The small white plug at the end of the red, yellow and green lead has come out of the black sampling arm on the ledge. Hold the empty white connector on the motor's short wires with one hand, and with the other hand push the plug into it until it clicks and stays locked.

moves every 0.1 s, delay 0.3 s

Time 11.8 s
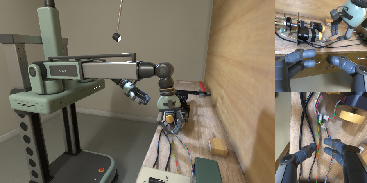C515 R534580389514598484599486501013t500483646i512513647m488513647e503521409 L510566431568550447450479416020t500519629i512482631m488482631e453534483

hold
R500500501t500498501
R500501501499501500500
R500503502498502500500i500501500m500501500
R501504502
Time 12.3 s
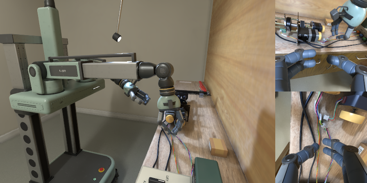C515 R534580389514598484599486501008t500487646i512511647m488511647e503521409 L510566431568550447450479416020t500519629i512482631m488482631e453534483

R501504502498502500500
R501504501498501500500
R500504502498501501500
R500505502498502501500
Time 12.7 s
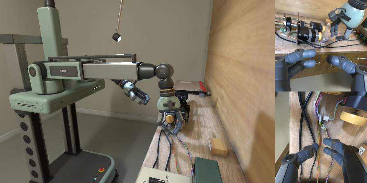C515 R534582390513598483599486500009t500486645i512512647m488512647e503522411 L510566431568550447450479416020t500519629i512482631m488482631e453534483

hold
R501502501499501500500
R500500501499500500500
hold
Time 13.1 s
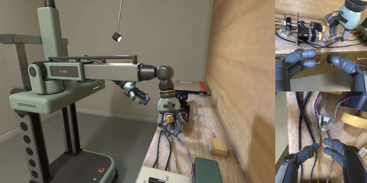C515 R535583390512597480599487498009t500486645i512512647m488512647e504524412 L510566431568550447450479416020t500519629i512482631m488482631e453534483

hold
hold
hold
R500500500
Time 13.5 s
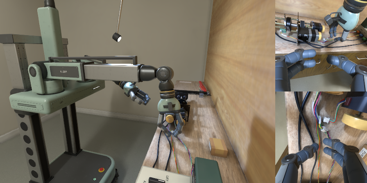C515 R535584390512597479599487498009t500486645i512512647m488512647e504525413 L510566431568550447450479416020t500519629i512482631m488482631e453534483

R500502500
R499504500
R498504500
R498503500
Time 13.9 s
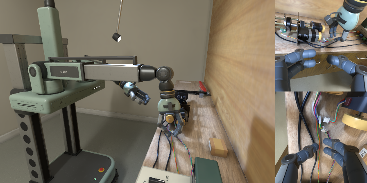C515 R535584390512597479599487498009t500486645i512512647m488512647e504525413 L510566431568550447450479416020t500519629i512482631m488482631e453534483

R498502501
R499502501
hold
R500502501
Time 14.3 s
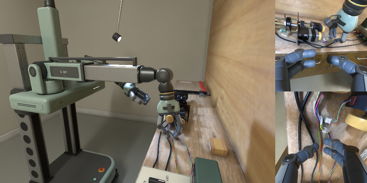C515 R534586390512597479599487498009t500487645i512512647m488512647e504526413 L510566431568550447450479416020t500519629i512482631m488482631e453534483

R501503501t500498501
R500499500
Rt500498502
Rt500497502
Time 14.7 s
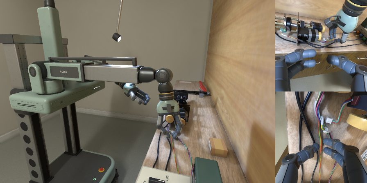C515 R534586390512597479599487498008t500488644i512512647m488512647e504527413 L510566431568550447450479416020t500519629i512482631m488482631e453534483

hold
hold
hold
Rt500497501
Rt500496501
